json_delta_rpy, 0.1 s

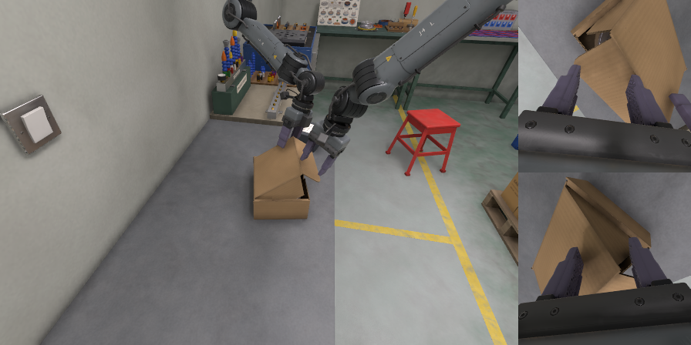R 220 48 159, 27 -14 -95, -96 1 -27, 60. L 296 202 186, 13 -27 -95, -6 -96 27, 60. Base. Camera 892 526 671, -58 -53 -62, -67 74 0

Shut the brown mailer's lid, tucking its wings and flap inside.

{"left": {"position": {"x": -13.3, "y": 3.7, "z": -9.2}}}
